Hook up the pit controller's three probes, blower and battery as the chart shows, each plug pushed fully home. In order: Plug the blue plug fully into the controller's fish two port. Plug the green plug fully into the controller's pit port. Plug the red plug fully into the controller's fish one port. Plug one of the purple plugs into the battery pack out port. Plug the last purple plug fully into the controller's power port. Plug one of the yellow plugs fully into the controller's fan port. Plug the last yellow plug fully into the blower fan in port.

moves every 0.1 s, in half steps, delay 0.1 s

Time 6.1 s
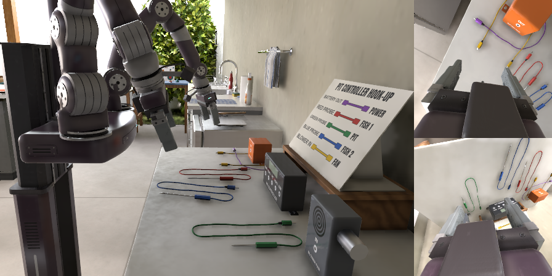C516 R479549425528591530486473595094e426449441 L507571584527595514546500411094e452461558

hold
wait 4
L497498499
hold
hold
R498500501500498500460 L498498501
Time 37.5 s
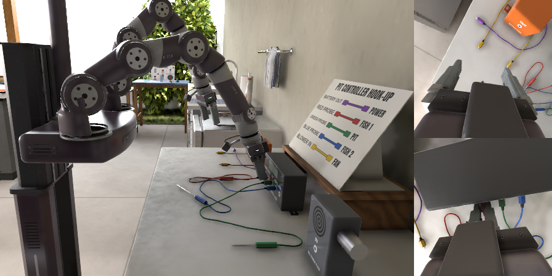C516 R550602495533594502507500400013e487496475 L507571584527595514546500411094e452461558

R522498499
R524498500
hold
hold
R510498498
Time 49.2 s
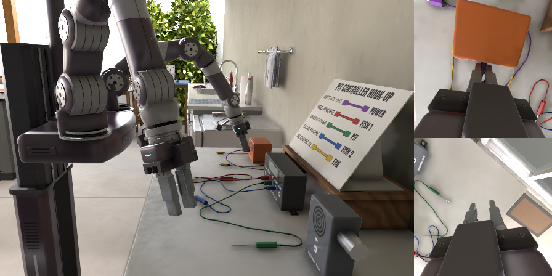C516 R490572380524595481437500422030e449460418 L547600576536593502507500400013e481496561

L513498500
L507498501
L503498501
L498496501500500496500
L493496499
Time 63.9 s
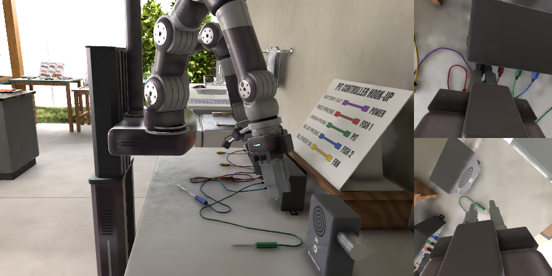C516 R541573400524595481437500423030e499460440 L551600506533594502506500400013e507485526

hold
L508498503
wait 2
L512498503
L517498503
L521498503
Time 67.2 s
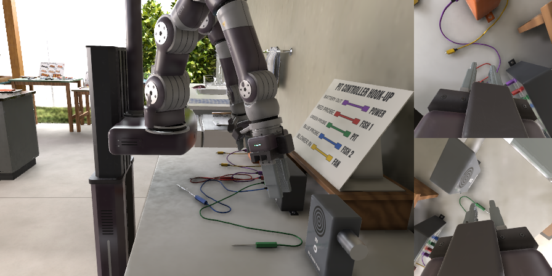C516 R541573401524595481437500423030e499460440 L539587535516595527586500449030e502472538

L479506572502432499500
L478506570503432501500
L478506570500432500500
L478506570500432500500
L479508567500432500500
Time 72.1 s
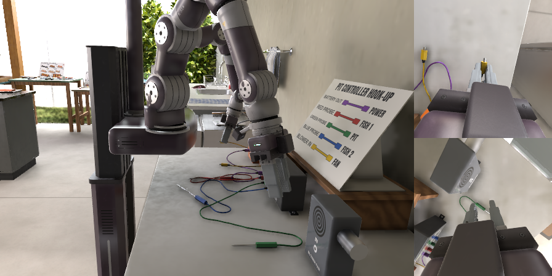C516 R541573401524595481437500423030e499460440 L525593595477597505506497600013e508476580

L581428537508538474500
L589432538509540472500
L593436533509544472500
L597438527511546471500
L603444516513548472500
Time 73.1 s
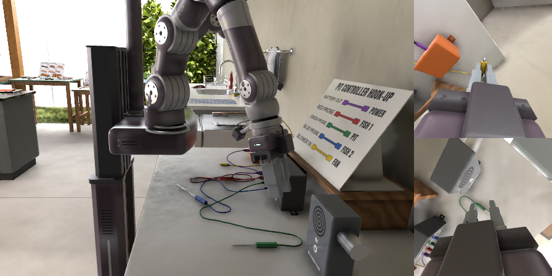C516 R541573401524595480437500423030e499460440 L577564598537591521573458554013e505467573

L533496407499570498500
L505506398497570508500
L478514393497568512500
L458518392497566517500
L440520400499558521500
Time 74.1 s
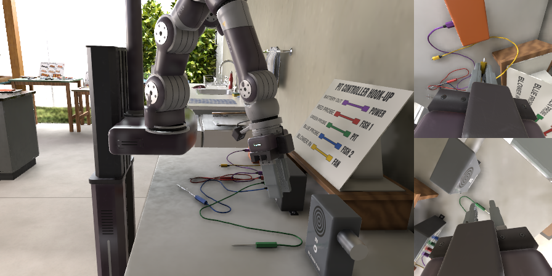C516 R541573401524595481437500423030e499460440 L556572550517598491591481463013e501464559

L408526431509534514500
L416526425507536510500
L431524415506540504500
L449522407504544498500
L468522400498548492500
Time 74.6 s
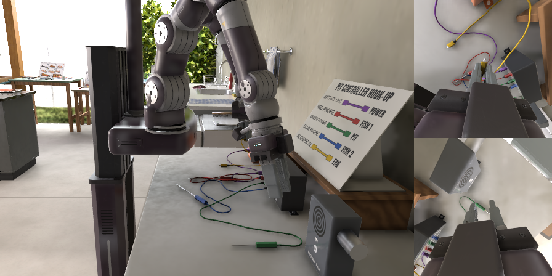C516 R541573401524595480437500423030e499460440 L538579527510599494572489432011e497464547

L485522392496548486500
L497520391496548486500
L506520391496546486500
L510524396500542487500
L515526400507538488500
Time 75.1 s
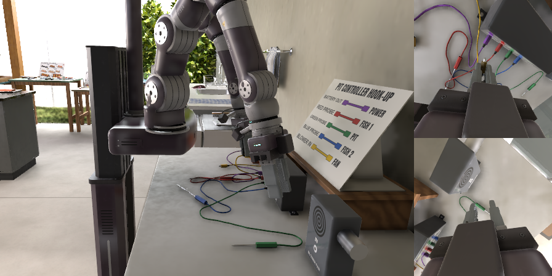C516 R541573401524595480437500423030e499460440 L539585498518598488535482408011e499472532

L517526410515532489500
L518526425517528490500
L516522440517522490500
L515518453515516491500
L511514468512512492500
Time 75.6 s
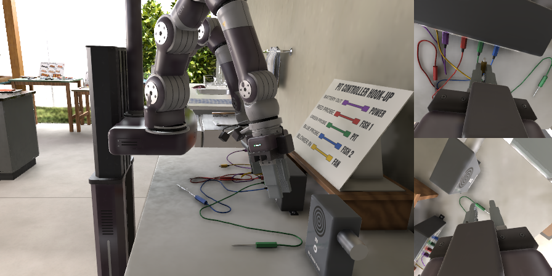C516 R541573401524595480437500423030e499460440 L545591478525597499511496401011e501484516

L508510479508508494500
L502506490505504496500
L499502498
hold
hold
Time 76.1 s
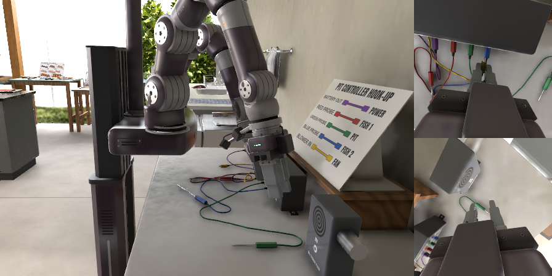C516 R541573401524595481437500423030e499460440 L546592475528596502507500400011e501487513

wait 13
L504506489
L507514477
L509518467
L512520464
L512520464498500496500
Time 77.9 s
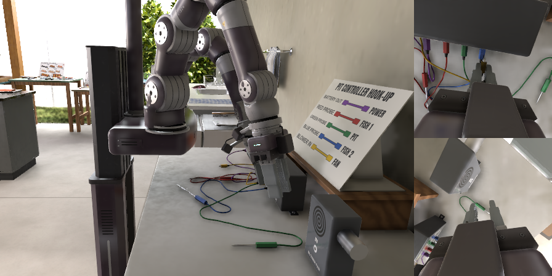C516 R541573401524595481437500423030e499460440 L548596469528596502507501400011e503494508

L509518472
L509512481
L509506487
L511502495
L512500501
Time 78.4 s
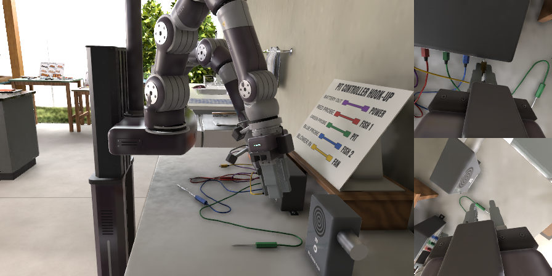C516 R541573401524595481437500423030e499460440 L551600463529596502507500400011e505500505

L512498501
L510498502
L512498503
L516498501
hold
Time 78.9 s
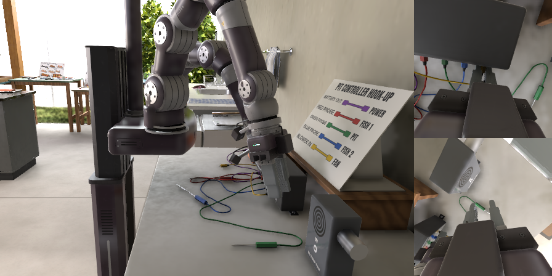C516 R541573401524595481437500423030e499460440 L553600463528596502507500400011e506501505

hold
hold
hold
L496498502
L482498500
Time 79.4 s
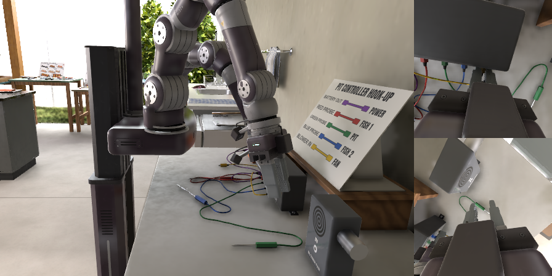C516 R540573401524595481437500423030e499460440 L554600463528596502507500400011e506500505

L473492489
L471486476
L481480465
L488476457
L495476456
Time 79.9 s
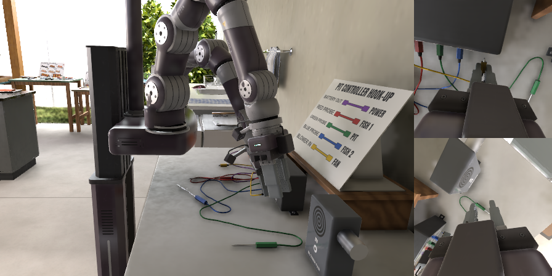C516 R541573401524595481437500423030e499460440 L549597457529596502507500400011e502500502

L496476458
L495480467
L495484476
L497490488
hold
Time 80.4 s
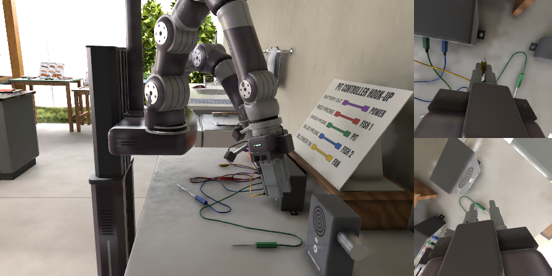C516 R541573401524595481437500423030e499460440 L548592447529596502507500400011e501503499

hold
hold
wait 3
L501506515
L502514532
L503518543499502503500
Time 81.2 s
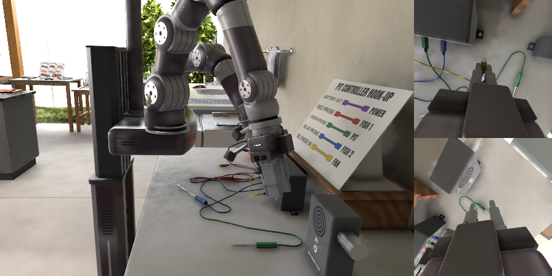C516 R541573401524595481437500423030e499460440 L548593449529596502507500400011e502502500

L504518547
L504520547501500502500
L504520542501498502500
L505514533
L505508524
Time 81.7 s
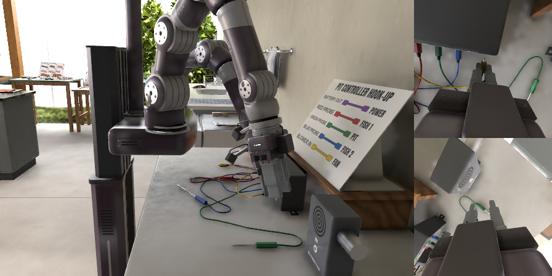C516 R541573401524595481437500423030e499460440 L550599460527596501507500400011e504499504

L508504516
L512500507
L512498503
L512498501
L512500503
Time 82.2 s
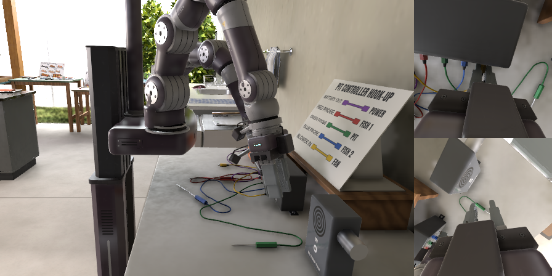C516 R541573401524595481437500423030e499460440 L553600463527596502507500400011e506500505

L514500502
hold
hold
L510500502
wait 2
L514500502
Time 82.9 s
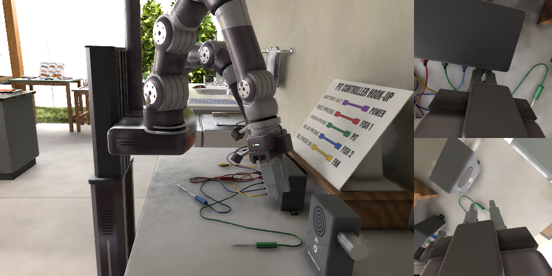C516 R540573401524595481437500423030e499460440 L554600463526596502507500400011e507501505

L519500502
L523500502
L519500502
L519500502
hold
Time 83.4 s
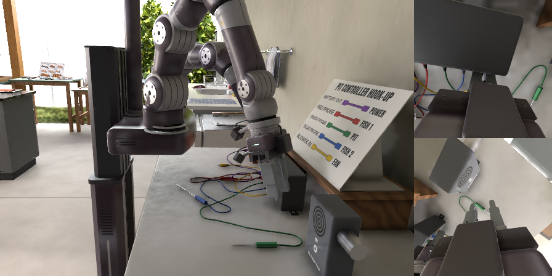C516 R540572400524595481437500423030e499460440 L555600463525597502507500400011e508501505

L512500503
L507500501
L503500501
L498500501
hold
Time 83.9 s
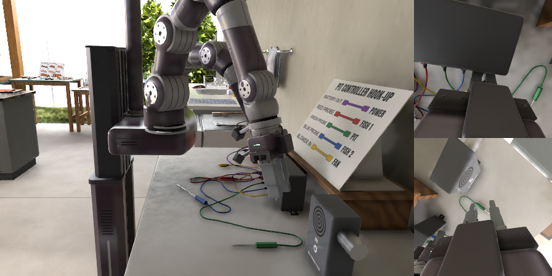C516 R541573401524595481437500423030e499460440 L555600463527596502507500400011e507501505

L498500501500500500519
hold
hold
L497498504
hold
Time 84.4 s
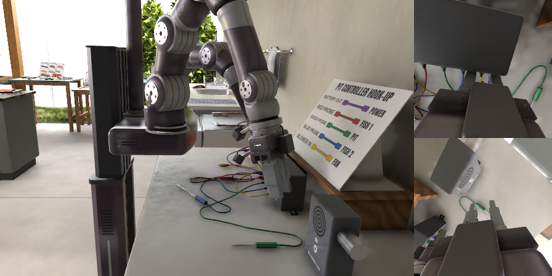C516 R541573401524595481437500423030e499460440 L555600463527596502507500400030e507501505

hold
hold
hold
R497500521500486500500 L490478502
R496502544500472500500 L482458504
R495502569499458498500 L474440519
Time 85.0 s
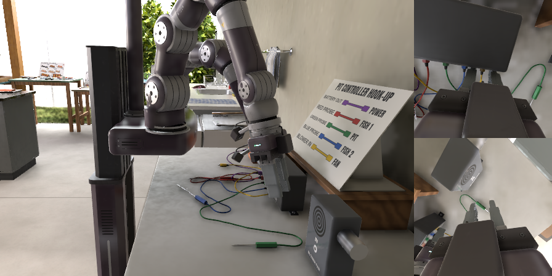C516 R541573405526595483445500417030e498460442 L553596463527596502507500400030e505497506

R494504587499444498500 L469434541500498500500
R493506598499436498500 L472446571500494500500
R494508605500432500500e473510541 L478464594502492499500
R493510607502428499500e484504532 L484478607502490499500
R493510607502428499500e491500524 L486484611502490499500
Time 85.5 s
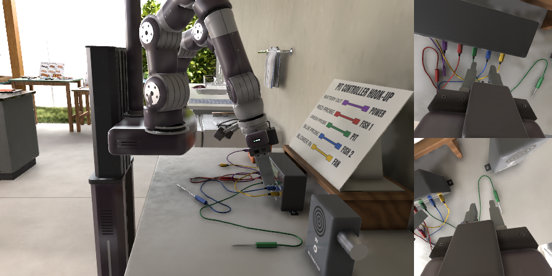C516 R539576430532595500500499400030e491462453 L546584482528596502512499401030e500480519

R491510608501428497500e499498522 L487486612503490501500
R490512611502428499500e507498519 L485488613503490501500
R488512610504428498500e514502516 L485488613502490499500
R488512610504428498500e521502517 L485488613502490499500
R487512608504428498500e529504519 L486486611502492499500
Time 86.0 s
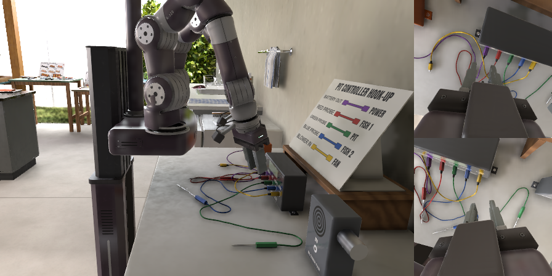C516 R537579459526594520562499422030e493462459 L542581512528596505520499402030e495470536

R487514608502428499500 L487488612502492499500
R487514608502428499500 L487488612503490501500
R486514606504428500500e511510519 L485488613503490501500e485474553
R485514604504430500500 L486486611502490499500e487474548
R485516604504428500500e516512524 L486486611502490499500e487476548
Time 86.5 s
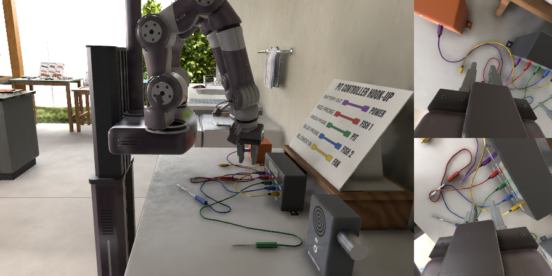C516 R533584487508594533597500477030e500466468 L539577542528596507528499404030e490463552

R485516604504428500500 L485488609502490499500e485480547
R484516603503430501500 L485488609502490499500
R483516601503430501500 L488486610504490498500
R485516600504430500500 L488486610504490498500
R486516597504428500500 L487486608502490499500
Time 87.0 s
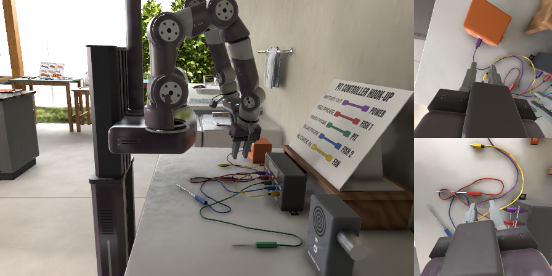C516 R529589514484593532591501542030e509473483 L535574571528595510536499407030e487458564

R486518597503428501500 L488486605502490499500
R485520595503430501500 L490486595504492500500
R485518591503434501500 L491488584504492500500
R487516581503440501500 L491488570
R490516573503446501500 L492490559502494499500
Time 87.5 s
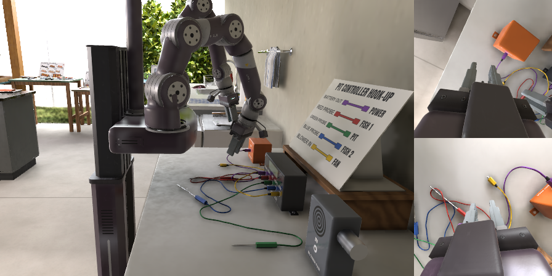C516 R525594539467593517548501588030e514484503 L531572596528595512542499409030e490454575

R492514559503454501500 L495492542
R494512547503462501500 L496492529
R496508533502474499500e517506545 L498494514e500496504
R497504521502482499500
R497502508
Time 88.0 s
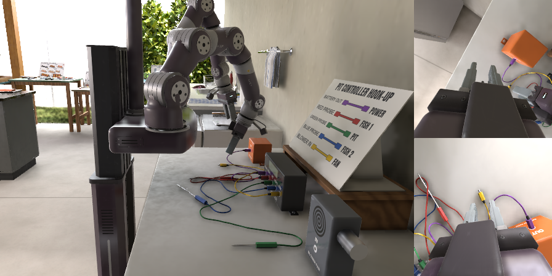C516 R524597551462592507518500598030e516489516 L531571603528595513544499410030e491453579

hold
R497498499500500500500
hold
hold
hold
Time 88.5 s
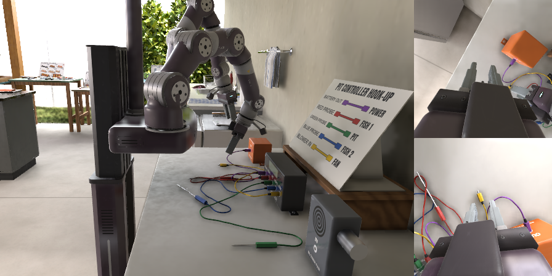C516 R524597552462592506517500599030e516490516 L531571603528595513544500410030e491453579

hold
hold
L497498495
L497498493
hold
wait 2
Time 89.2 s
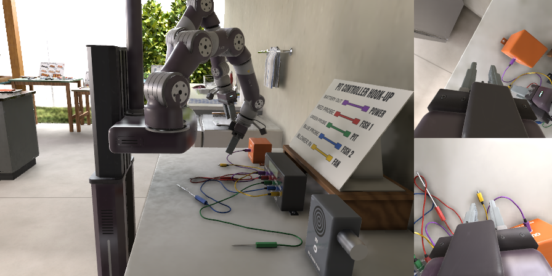C516 R524597552462592506517500599030e516490516 L530571602528595513544500410030e491453579

R494510496500494500500
R489520494500486500500
R486528493502482499500
R484532494502482499500
R486530493500484500500
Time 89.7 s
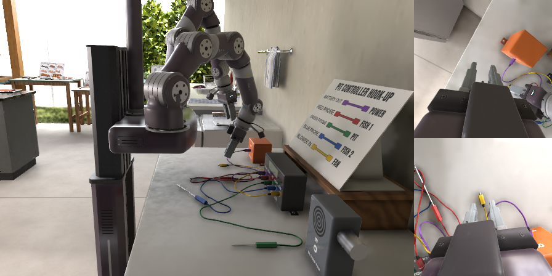C516 R522603551461592502505500600030e516494519 L530571602528595513544500410030e491453579

R489526494500488500500
R489522496501492497500
R492522497499494498500
R494520496500498500500
R495518498
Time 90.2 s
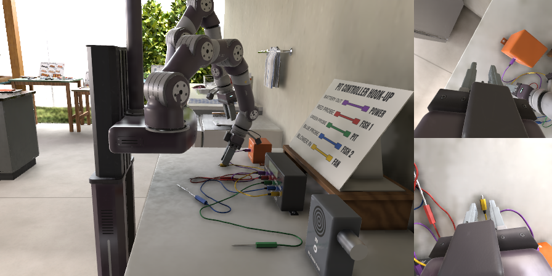C516 R519610550461592499497500600030e517499521 L530571602528595513544500410030e491453579

R497510499
hold
hold
R496498497500500500470
hold
hold
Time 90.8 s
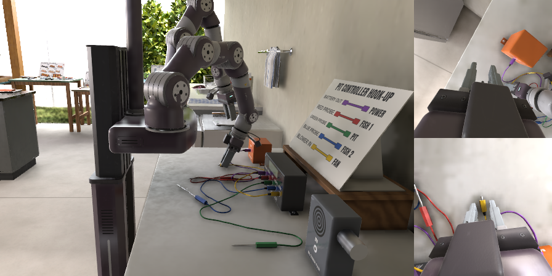C516 R519611550461592499498500600013e517500521 L530571602528595513544500410030e491453579

hold
hold
R499498498
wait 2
R500478496502498499500
R500456491501496497500
R501436479500502496500
R504426467501514493500
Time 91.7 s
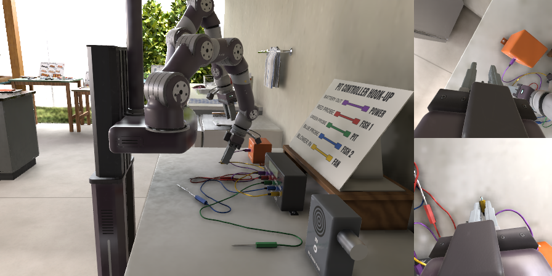C516 R520605549463593499497499600013e515492518 L531571602528595513544500410030e491453579

R511428444502534486500
R515436424500550480500
R517444410499560478500
R517452404495564480500
R516462402494566483500 L497496499
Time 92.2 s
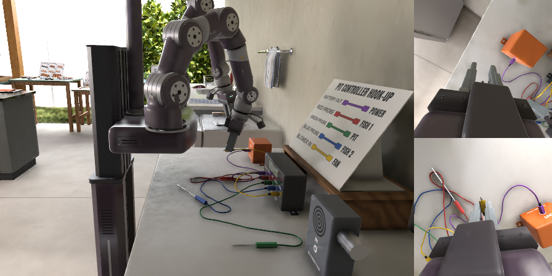C516 R524588531481597513536495593013e507470498 L530571602528595513544500410030e491453579

R517468399493568486500
R516476397493570490500
R514482398492570493500
R511490397493568494500
R511494397495570498500
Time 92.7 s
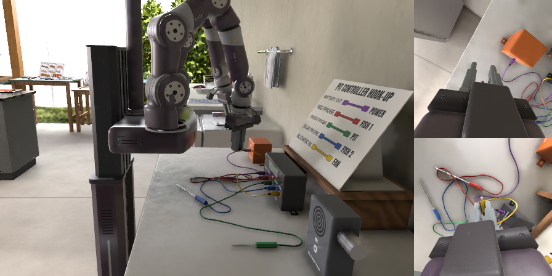C516 R529581505500599515584492553013e500461481 L530571602528595513544500410030e491453579

R512500395497570499500
R511504393497570499500
R511506393499570498500
R511508393500572500500
R513510392501570502500
